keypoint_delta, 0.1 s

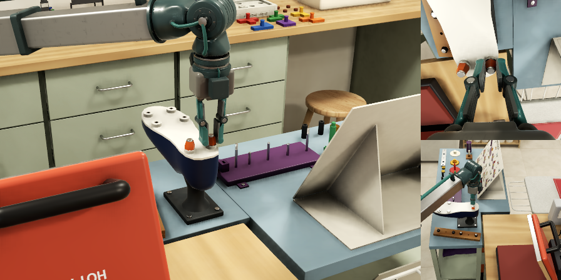R 6 497 1038, 0 100 0, 94 0 35, 16. Base. Camera 667, 0 44 90, 100 -1 0

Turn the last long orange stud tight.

R501501500511500515485500486 B500500500
